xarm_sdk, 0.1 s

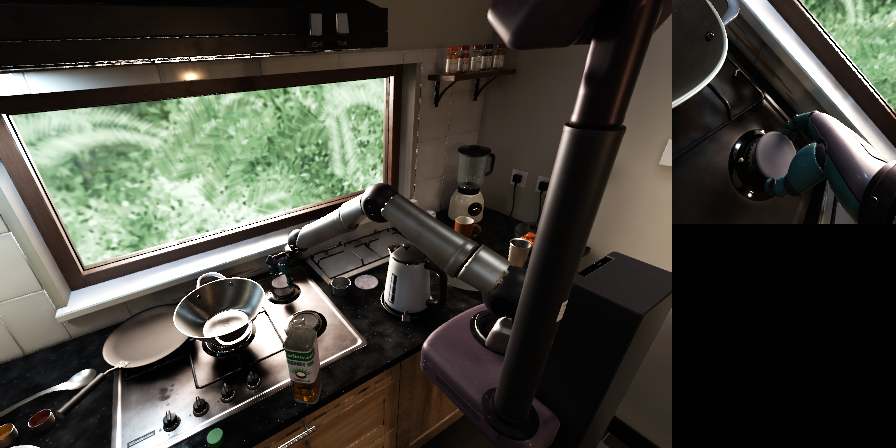R 747 276 59, 1 0 -100, 97 26 1, 72, tips 15 2 124, 23 90 125, 6 88 125, -10 43 56, -22 42 51. Base. Camera -226 557 790, 78 -42 -46, -50 -87 -5
arm.set_servo_cartesian([746.5, 275.6, 59.1, 179.3, 0.1, 105.1])
arm.set_gripper_position(640)
arm.move_thumb(14.9, 1.7, 124.2)
arm.move_index(23.1, 89.6, 125.3)
arm.move_middle(6.2, 88.3, 125.4)
arm.move_ring(-10.0, 42.6, 56.1)
arm.move_little(-21.9, 42.0, 51.1)
base.move(0.0, 0.0, 0.0)

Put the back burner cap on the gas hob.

arm.set_servo_cartesian([747.6, 275.6, 54.0, 179.3, 0.1, 105.2])
arm.set_gripper_position(512)
arm.move_thumb(14.9, 24.7, 123.2)
arm.move_index(23.1, 77.6, 125.3)
arm.move_middle(6.4, 78.1, 124.2)
arm.move_ring(-10.1, 42.8, 55.8)
arm.move_little(-21.4, 41.6, 51.1)
base.move(0.1, 0.1, 0.0)
